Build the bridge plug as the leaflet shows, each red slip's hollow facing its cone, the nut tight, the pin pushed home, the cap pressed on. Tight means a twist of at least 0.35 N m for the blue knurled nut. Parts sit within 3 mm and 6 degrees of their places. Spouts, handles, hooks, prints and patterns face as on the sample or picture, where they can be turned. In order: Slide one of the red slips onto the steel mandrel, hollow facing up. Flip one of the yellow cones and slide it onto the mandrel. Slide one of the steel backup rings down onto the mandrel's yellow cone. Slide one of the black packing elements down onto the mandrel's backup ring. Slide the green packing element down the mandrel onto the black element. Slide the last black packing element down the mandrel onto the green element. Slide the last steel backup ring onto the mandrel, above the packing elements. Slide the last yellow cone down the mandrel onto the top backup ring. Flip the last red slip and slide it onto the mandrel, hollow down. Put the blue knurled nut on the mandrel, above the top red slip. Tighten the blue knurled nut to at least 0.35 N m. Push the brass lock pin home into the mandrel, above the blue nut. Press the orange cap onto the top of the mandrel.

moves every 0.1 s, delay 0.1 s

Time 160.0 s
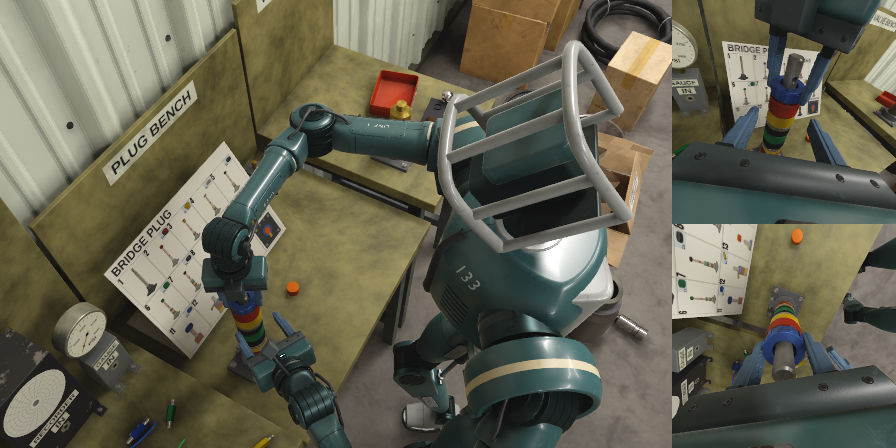C554 R459753388500600500599500489051e493705455 L465756376449532579584500554068e534743270

hold
hold
R500500500501500500510
R500500500501500500509
hold
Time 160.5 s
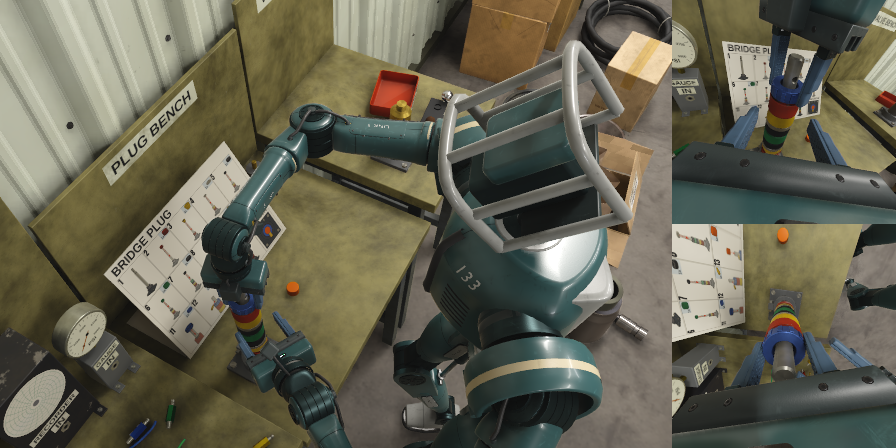C554 R459753388500600500599500484061e493705455 L465756376449532579584500554068e534743270

R500500500500500500500
R500500500500496500500
R500500500500477500500
R500500500500457499500
R500500500500445499500
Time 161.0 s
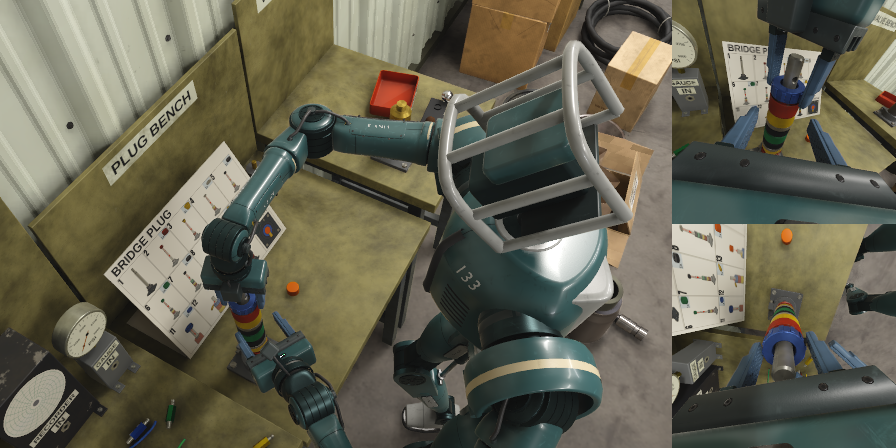C554 R459753388500600500600500506060e493705455 L465756376449532579584500554068e534743270

R500500500500443499500
R500500500500443500500
R500500500500443500500
R500500500500442500500
R500500500500442499500
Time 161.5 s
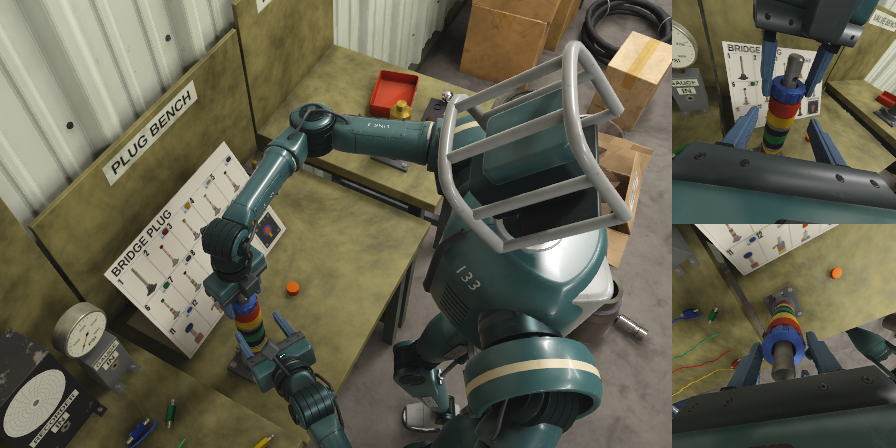C554 R459753388500600500547500588060e493704455 L465756376449532579584500554068e534743270

R500500501500443499500
R500500500500443499500
R500500500500443500500
R500500500500442500500
R500500500500442500500
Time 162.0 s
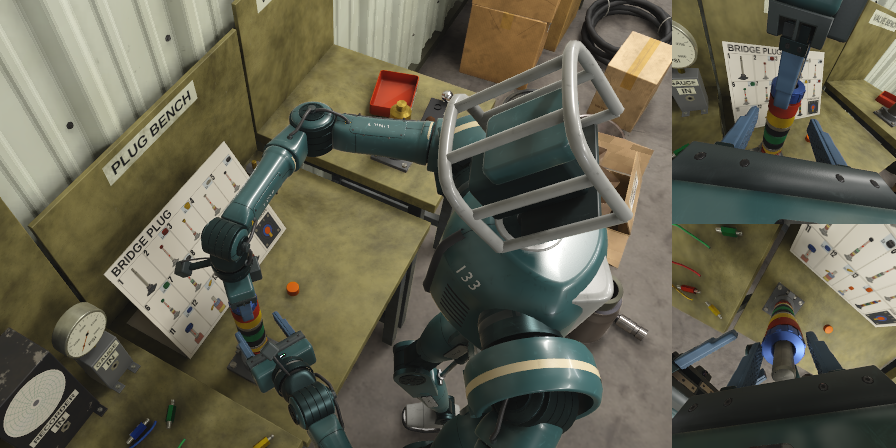C554 R459753388500600500448500586060e493704455 L465756376449532579584500554068e534743270

R500500500500443499500
R500500500500443499500
R500500500500442499500
R500500500500442499500
R500500500500443500500
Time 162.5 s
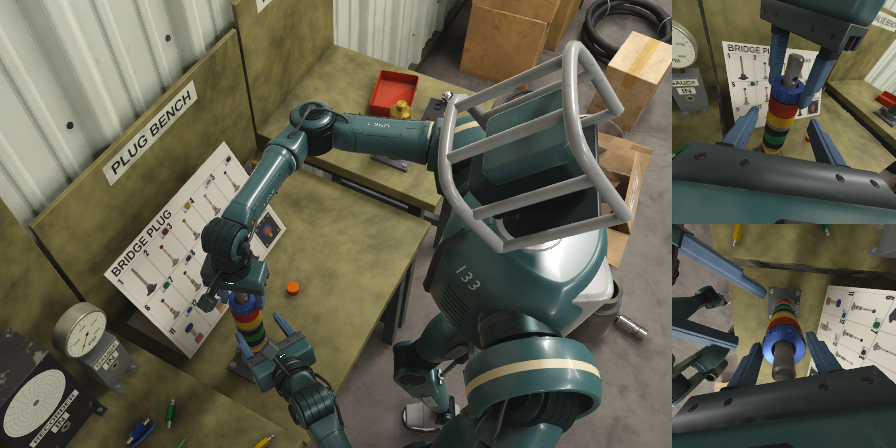C554 R459753388500600500400500499060e493703455 L465756376449532579584500554068e534743270

R500500500500443500500
R500500500500443499500
R500500500500442499500
R500500500500443499500
R500500500500443500500
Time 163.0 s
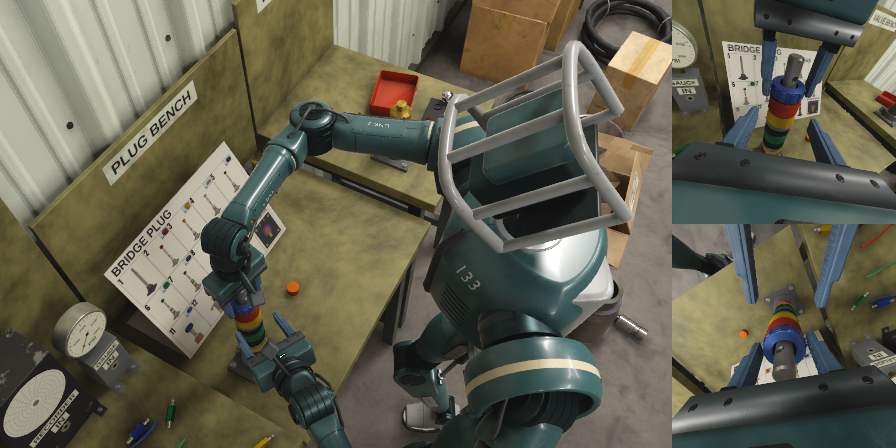C554 R459753388500600500450500413060e493703455 L465756376449532579584500554068e534743270

R500500500500442500500
R500500500500442500500
R500500500501443499500
R500500500501443499500
R500500500500446499500
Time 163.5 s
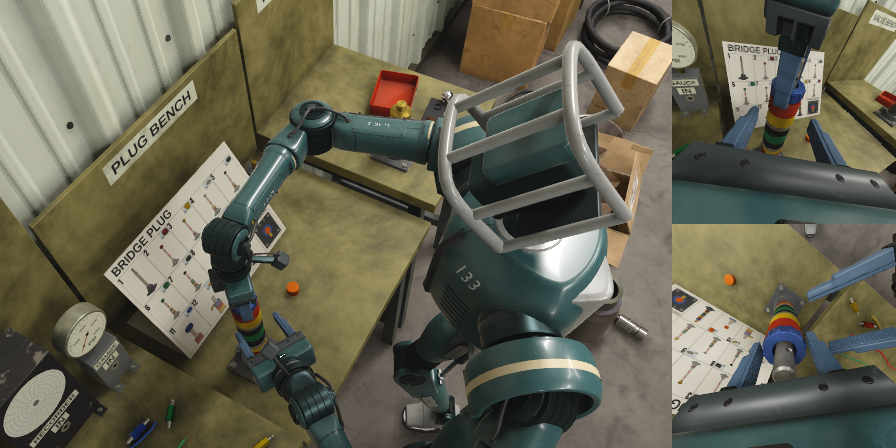C554 R459753388500600501549500413060e493703454 L465756376449532579584500554068e534743270

R500500500500465500500
hold
R500500500500498500500
R500500500500500500485
hold
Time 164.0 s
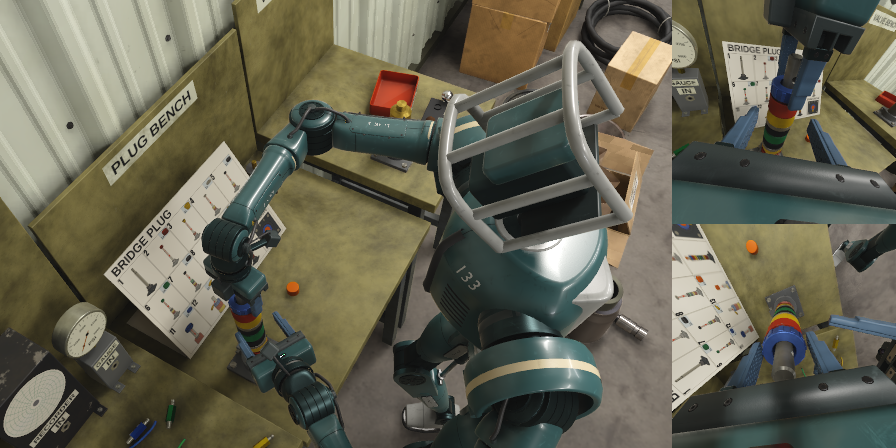C554 R459753388500600500580500440060e493703455 L465756376449532579584500554068e534743270

hold
hold
R500500500500504500500
R500500500500523500492
R500500500500544500500
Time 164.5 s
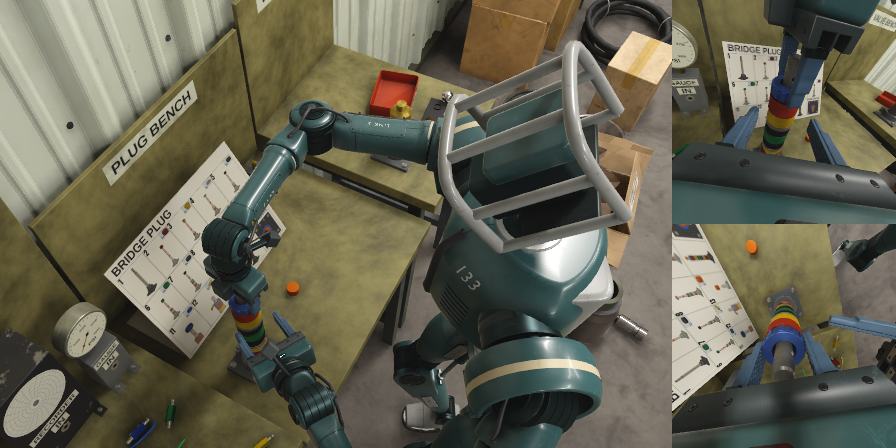C554 R459753388500600500576500436051e493703455 L465756376449532579584500554068e534743270

R500500500500555501500
R500500501500558501500
R500500501500558501500
R499500501500558501500
R499500501500557501500
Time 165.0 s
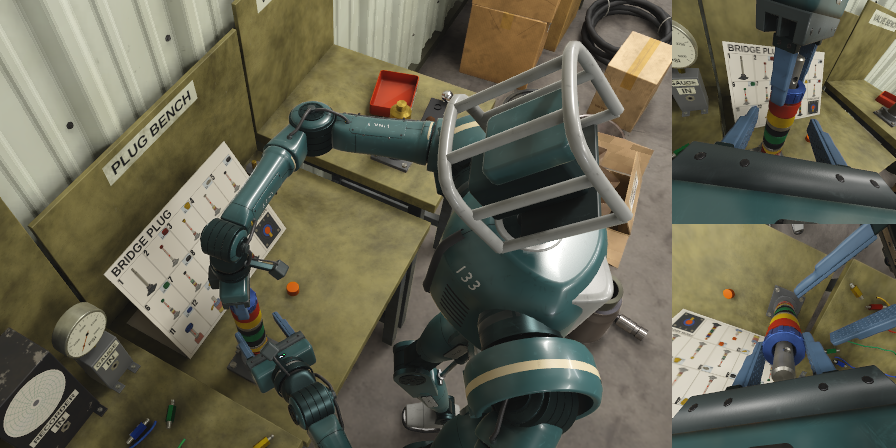C554 R459753388501600500488500401051e493704455 L465756376449532579584500554068e534743270

R499500501500557502500
R500500501501558502500
R500500501501558501500
R500500501500558501500
R500500501500557501500
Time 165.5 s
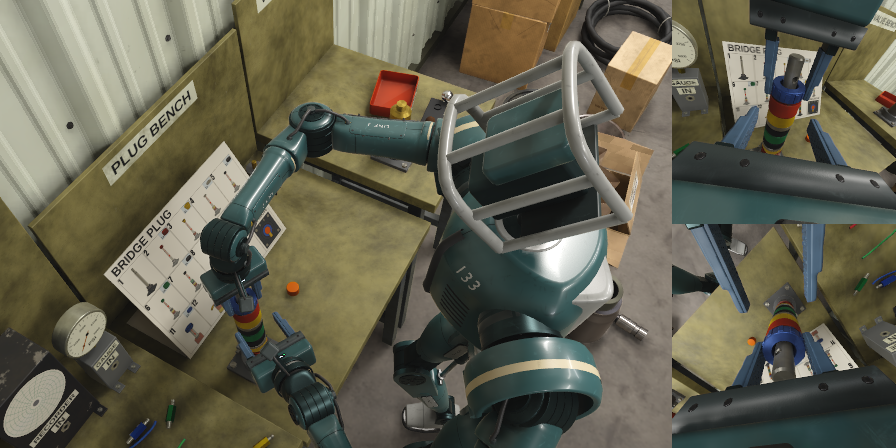C554 R459753387501600500409501460051e493704454 L465756376449532580584500554068e534743270

R500500502501557502500
R500500502501558502500e500497501
R500500502501558502500
R500500502501558502500
R500500502501558502500
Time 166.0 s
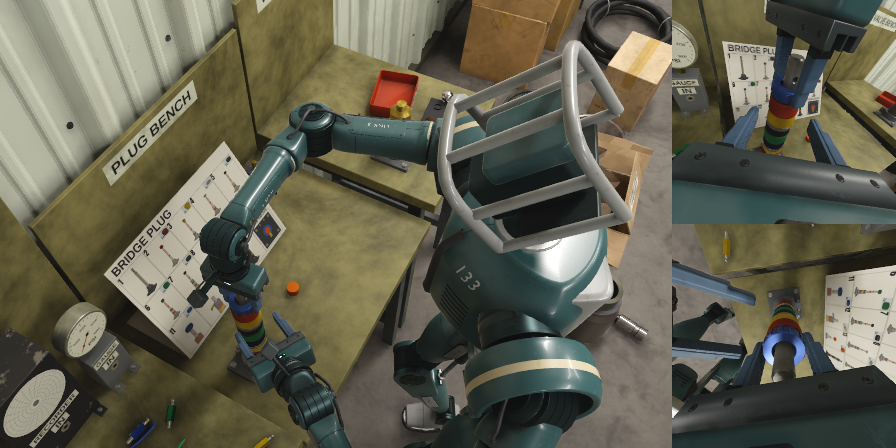C554 R459753387501600499418502558051e493704455 L465756376449532579584500554068e534743270

R501500501501557502500
R501500501502557501500
R501500501502557501500
R501500501502558501500
R501500501502558501500
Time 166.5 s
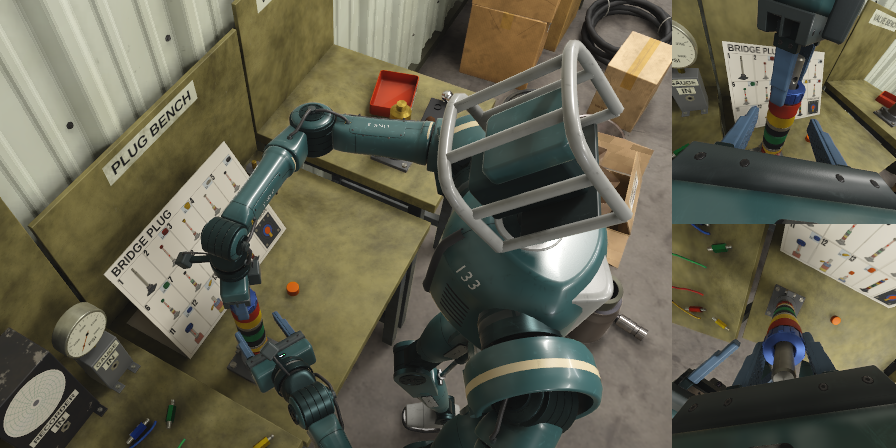C554 R459753388500600498508502600051e493705455 L465756376449532579584500554068e534743270

R501500501502558500500
R501500501501557500500
R501500501501557500500
R501500500501558500500
R501500500501558500500
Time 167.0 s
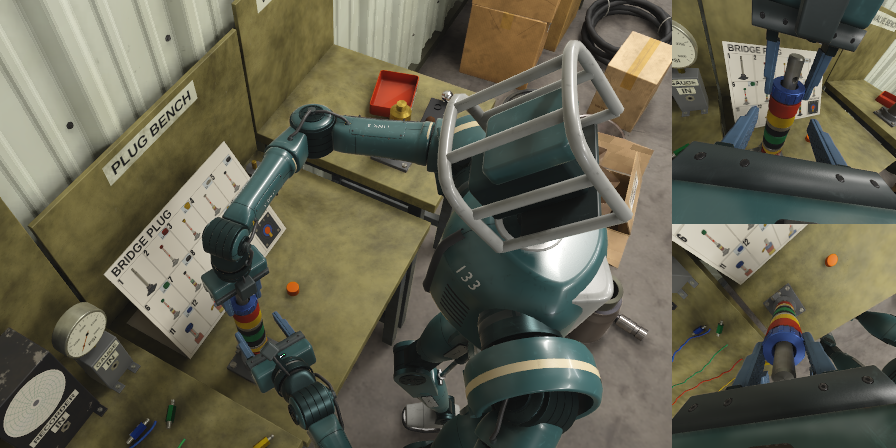C554 R459753388499600499590501544051e493706455 L465756376449532579584500554068e534743270

R501500500501554500500
R500500500501534500500
R500500500501514500500
hold
hold
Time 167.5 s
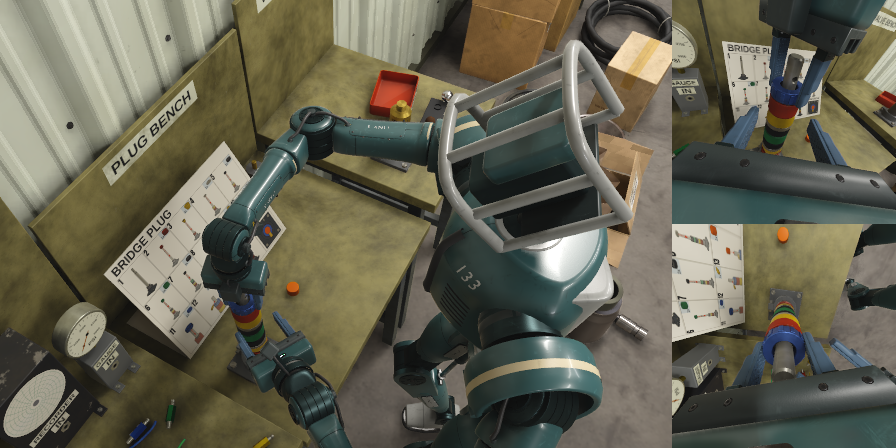C554 R459753388500600500599500483051e493706455 L465756376449532579584500554068e534743270

R500500500501500500510
R500500500501500500509
hold
hold
R500500500500496500500
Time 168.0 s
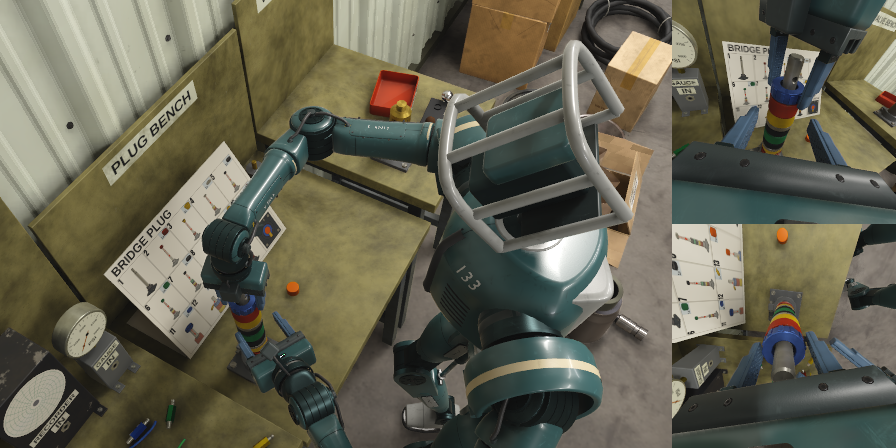C554 R459753388500600500599500483060e493706454 L465756376449532579584500554068e534743270

R500500500500477500500
R500500500500456499500
R500500501500445499500
R500500500500442499500
R500500500500442500500
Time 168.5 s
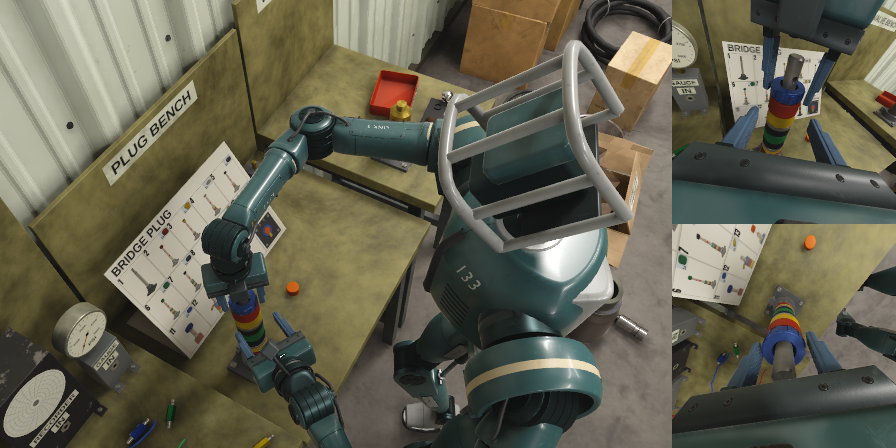C554 R459753388500600500590500544060e493706455 L465756376449532579584500554068e534743270

R500500500500443500500
R500500500500443500500
R500500500500443499500
R500500500500442499500
R500500500500442499500
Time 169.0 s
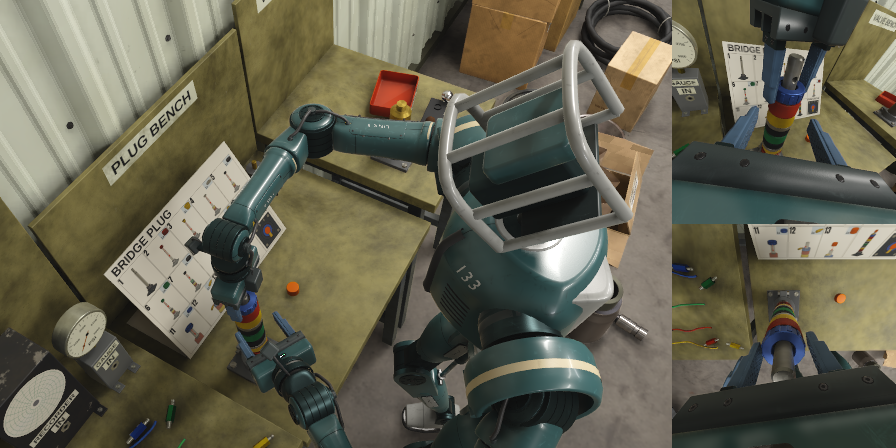C554 R459753388500600500508500600060e493705455 L465756376449532579584500554068e534743270

R500500500500443500500
R500500500500443500500
R500500500500443500500
R500500500500442499500
R500500500500442499500
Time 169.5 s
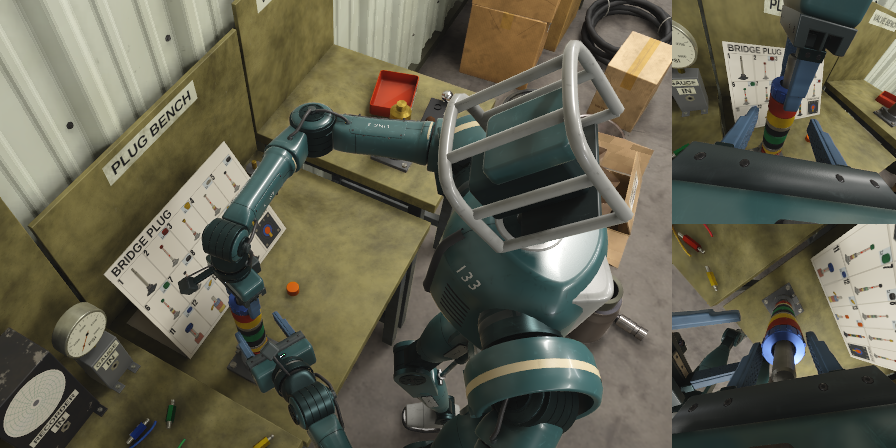C554 R459753388500600500418500558060e493704455 L465756376449532579584500554068e534743270

R500500500500442500500
R500500500500443500500
R500500501500443500500
R500500500500443499500
R500500500500442499500
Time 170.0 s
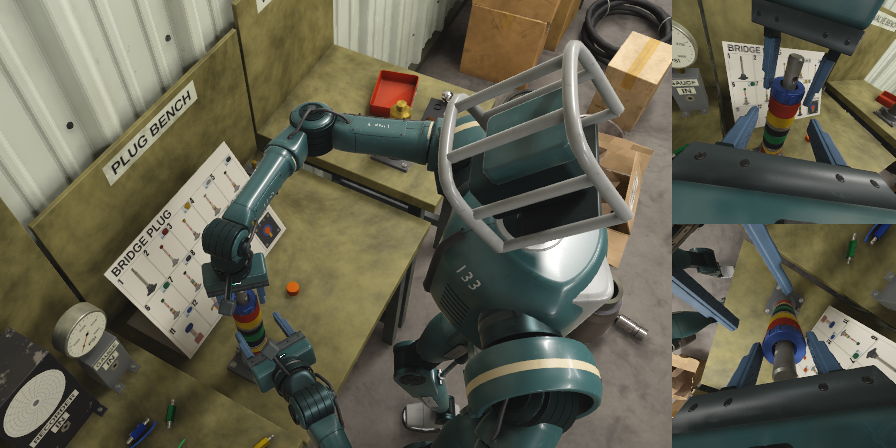C554 R459753388500600500409500459060e493704455 L465756376449532579584500554068e534743270

R500500500500442499500
R500500500500443500500
R500500500500443500500
R500500500501442500500
R500500500501443499500
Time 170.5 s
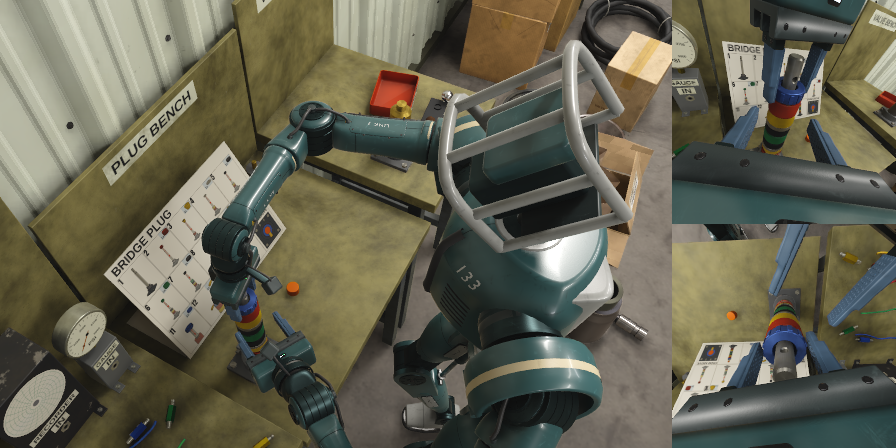C554 R459753388500600500489500401060e493703455 L465756376449532579584500554068e534743270

R500500500500442499500
R500500500500442499500
R500500500500447500500
R500500500500466500500
hold
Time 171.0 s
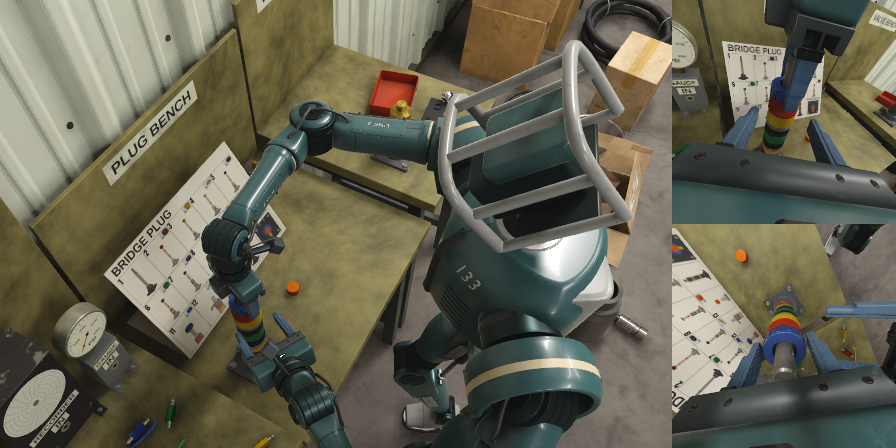C554 R459753388500600500577500436060e493703455 L465756376449532579584500554068e534743270

hold
R500500500500500500460
R500500500500500500460
R500500500500500500460
R500500501501500500460
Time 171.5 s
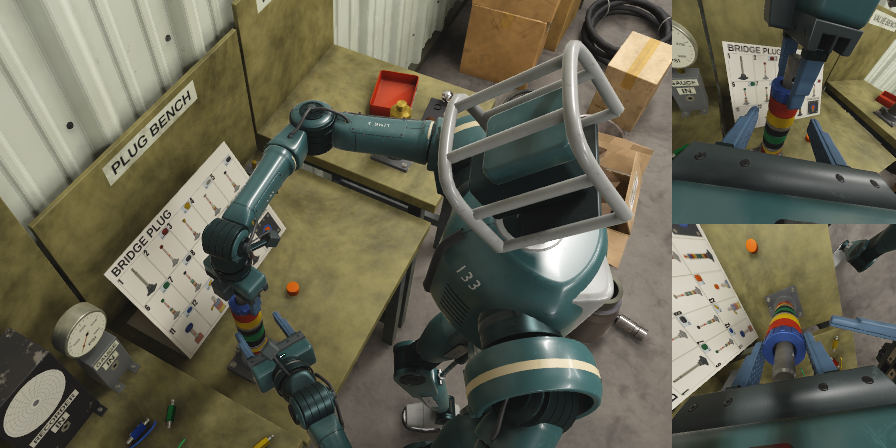C554 R459753388500600500580500440051e493703455 L465756376449532579584500554068e534743270

R500500501501504500490
R500500501500523500490
R500500500500544500490
R500500501500555501500
R500500501500557501500
